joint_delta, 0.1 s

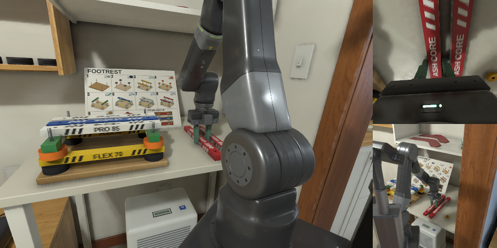R joints 33 27 110 0 43 2, 330 -250 15, 0 0 -100, -57 -82 0, 36. Torso joints 431. Base. Camera 12 324 286, 54 -79 -30, -82 -58 4

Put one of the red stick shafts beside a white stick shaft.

R501501500500500499464 B500500500
